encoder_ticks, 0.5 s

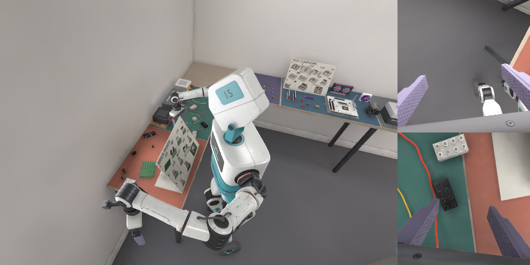R joints 109 106 -119 100 -90 86 -139, 254 -553 877, -10 12 -99, 72 69 1, 84. L joints 123 35 -111 72 -64 98 -146, 532 256 1148, 0 0 -100, 0 -100 0, 128. Torso joints 395. Base. Camera 400 601 2029, -17 -67 -73, -98 21 4
3288,3257,689,3186,1019,3030,465,84,3450,2447,786,2866,1315,3160,382,128,395,0,0,2048

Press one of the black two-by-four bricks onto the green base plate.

3310,3315,706,3186,1022,3040,663,84,3450,2448,786,2867,1315,3159,382,128,395,0,0,2048
